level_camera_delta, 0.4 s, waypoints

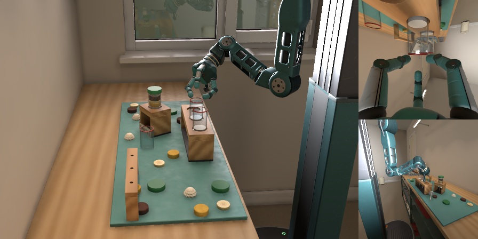R 67 493 1364, -26 36 -89, 78 -47 -42, 40, tips 0 -28 152, 25 14 152, -25 14 153. Base. Camera 703, 0 40 92, 100 0 0

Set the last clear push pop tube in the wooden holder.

R497469501500500501517t500490500i509505500m492505500 B500500500
